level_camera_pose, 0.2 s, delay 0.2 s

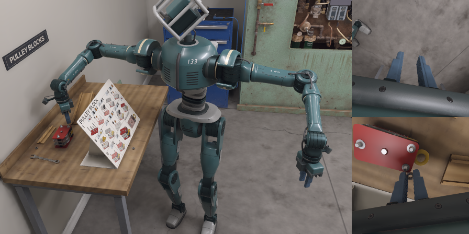R -610 935 1395, 0 100 0, -43 0 90, 12. L 483 941 911, 0 100 0, 21 0 -98, 26. Base. Camera 1042, -2 56 83, 100 4 0
R348734599500600500457500590012 L621735478500600500521500402026 B500500500

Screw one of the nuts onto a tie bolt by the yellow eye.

R345734595500600500447500585009
